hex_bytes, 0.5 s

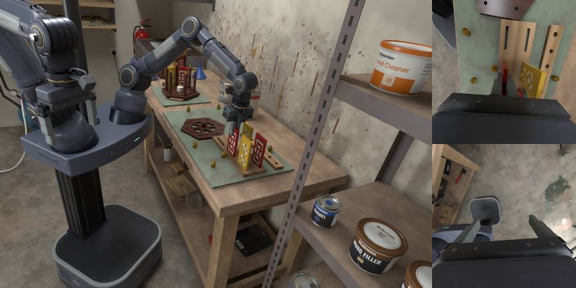R -322 359 613, 0 100 0, -46 0 -89, 110. L 125 537 1008, -6 99 13, 91 0 42, 8. Base. Camera 1546, 5 51 86, 100 -10 0

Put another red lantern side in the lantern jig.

80080080080080080000082F80472F800800800FFB800800800
